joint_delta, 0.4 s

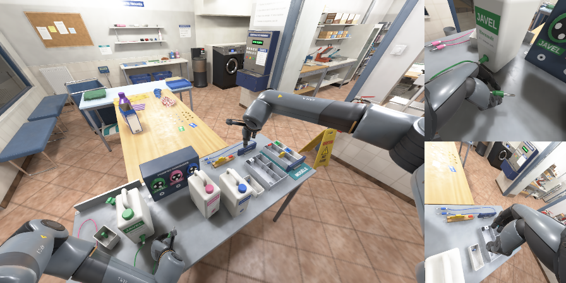R joints 88 57 -83 86 -114 67 -112, 656 -130 1268, 0 -1 -100, 97 -23 0, 34, tips 17 22 124, 26 72 124, 6 72 124, -13 40 67. L joints 34 50 -111 110 -3 -90 -141, 352 215 929, 63 -15 -76, 3 -98 22, 3, tips 16 -33 123, 25 -60 125, 6 -44 66, -13 -42 59. Torso joints 922. Base. Camera 135 4 1688, 77 3 -63, 4 -100 0

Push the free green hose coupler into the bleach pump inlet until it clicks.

R500500500500500500500499t500499499i500500500m500500500r500500499 L503505506514507490499497t501492497i499507497m500500501r500500501 B500500500
